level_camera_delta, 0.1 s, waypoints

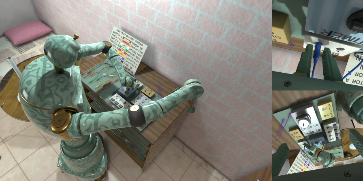R 247 769 557, -27 92 28, -73 0 -68, 110. L 84 1078 954, 46 71 54, -77 1 64, 19. Base. Camera 1948, 6 77 63, 100 -7 0

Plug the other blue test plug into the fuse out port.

R500500500500499500500 L495486494501500499500 B500500500
